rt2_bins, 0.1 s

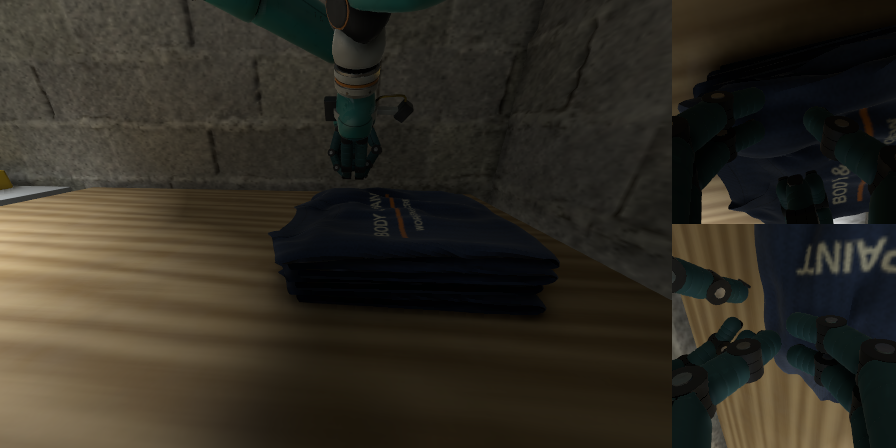R 535 317 144, 46 34 -82, -67 -48 -57, 3, tips 0 -11 145, 12 10 147, -12 9 147. L 588 352 129, -14 -15 -98, 33 -94 10, 24, tips 0 21 146, 12 -20 147, -12 -20 146. Base. Head 40 22. Camera 174 60 206, 71 59 -38, 64 -77 0

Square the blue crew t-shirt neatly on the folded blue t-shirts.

0 130 132 127 128 128 128 249 128 128 128 128 128 128 128 128 128 128 128 128 128 128 128 205 128 128 128 128 128 128 128 128 128 128 128 128 128 128
